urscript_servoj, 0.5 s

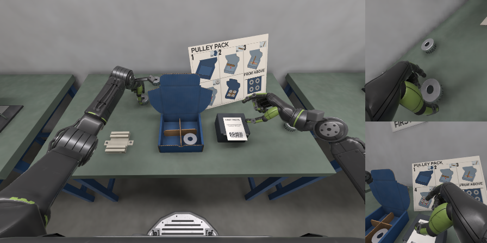R joints -1 53 2 115 92 -37 12, 467 -233 178, 21 77 -60, 94 2 35, 39, tips 15 9 124, 15 84 125, 6 44 74, -10 40 66, -21 39 59. L joints 54 15 -33 54 24 -63 19, 691 211 41, -1 0 -100, -100 -2 1, 48, tips 15 -4 125, 15 -90 126, 6 -44 74, -10 -40 66, -22 -39 60. Torso joints 437. Base. Head 0 52. Camera 99 -1 580, 62 0 -78, 0 -100 0
servoj([-0.0204, 0.9319, 0.0276, 2.0056, 1.5977, -0.6451, 0.2179]) # right
rq_move(150) # right
set_thumb([0.015, 0.009, 0.124]) # right
set_index([0.015, 0.084, 0.125]) # right
set_middle([0.006, 0.044, 0.074]) # right
set_ring([-0.010, 0.040, 0.066]) # right
set_little([-0.021, 0.039, 0.059]) # right
servoj([0.9509, 0.2704, -0.5826, 0.9403, 0.4266, -1.1083, 0.3335]) # left
rq_move(127) # left
set_thumb([0.015, -0.004, 0.125]) # left
set_index([0.015, -0.090, 0.126]) # left
set_middle([0.006, -0.044, 0.074]) # left
set_ring([-0.010, -0.040, 0.066]) # left
set_little([-0.022, -0.039, 0.060]) # left
set_torso([0.437])
set_base([0.000, 0.000, 0.0000])
set_head([-0.0001, 0.8999])

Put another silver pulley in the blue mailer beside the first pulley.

set_middle([0.006, 0.043, 0.074]) # right
servoj([0.9416, 0.2648, -0.5837, 0.9191, 0.4205, -1.0802, 0.3317]) # left
set_little([-0.021, -0.039, 0.059]) # left
set_base([0.000, 0.000, 0.0001])
